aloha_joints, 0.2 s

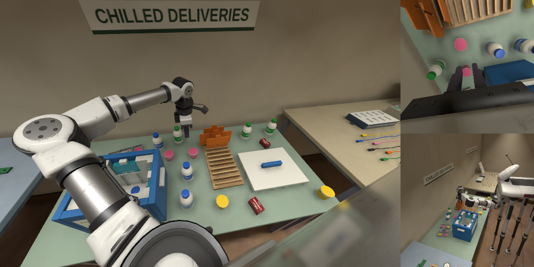R joints -36 107 89 105 73 88 33, 696 -150 217, -1 1 -100, -98 22 1, 24. Torso joints 604. Base. Camera 246 -32 659, 66 -28 -70, -39 -92 0
[-0.623, 1.872, 1.550, 1.838, 1.269, 1.528, 0.580, 0.21, 0.604, 0.000, 0.000, 0.000]

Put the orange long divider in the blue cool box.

[-0.443, 1.848, 1.609, 1.721, 1.302, 1.504, 0.521, 0.21, 0.604, 0.000, 0.000, 0.000]
